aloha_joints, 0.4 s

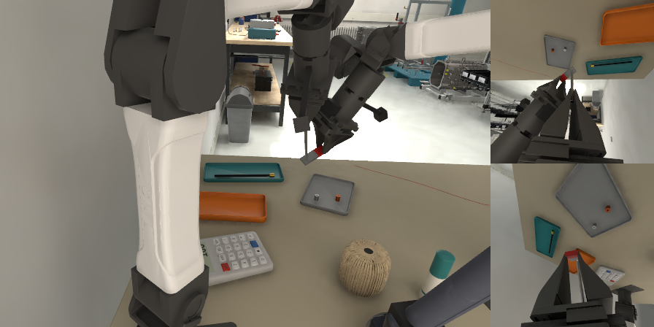R joints 38 14 89 52 78 -77, 406 -40 132, 20 41 -89, -85 -38 -37, 19. L joints 46 4 81 62 98 13, 328 42 216, 46 -28 -84, 52 86 0, 5. Camera -204 250 425, 87 -16 -47, -16 -99 3
[0.807, 0.075, 1.422, 1.089, 1.715, 0.222, 0.06, 0.662, 0.251, 1.553, 0.907, 1.368, -1.343, 0.25]

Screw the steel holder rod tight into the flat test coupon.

[0.920, 0.068, 1.460, 1.079, 1.781, -0.572, 0.00, 0.663, 0.251, 1.553, 0.907, 1.368, -1.343, 0.12]
